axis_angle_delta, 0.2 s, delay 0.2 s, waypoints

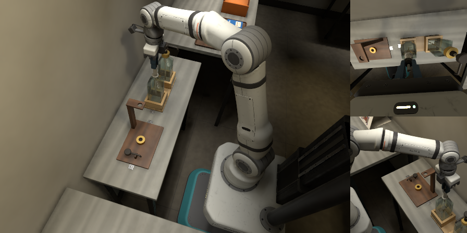R 522 -270 272, 0 0 -100, 0 -100 0, 17. Camera 269 402 948, 12 -54 -83, -96 -28 5

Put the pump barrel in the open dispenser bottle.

position: -0.1 0.0 -3.6; rotation: -0.98 -0.19 -0.10 0.3; gripper: 1.0
